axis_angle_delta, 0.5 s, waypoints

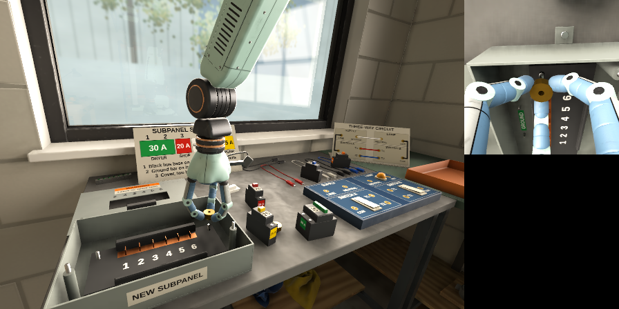R 429 140 57, 0 1 -100, -86 51 0, 20, tips 0 -18 145, 16 9 145, -15 8 145. Base. Camera 32 279 330, 86 -41 -30, -42 -91 5

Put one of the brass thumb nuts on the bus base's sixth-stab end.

position: 0.0 0.0 -1.5; rotation: 0.03 -0.54 -0.84 0.1; gripper: 0.6; thumb: 0.0 1.0 -0.5; index: -1.2 -0.7 -0.7; middle: 1.1 -0.7 -0.6
base: 0.0 0.0 0.0
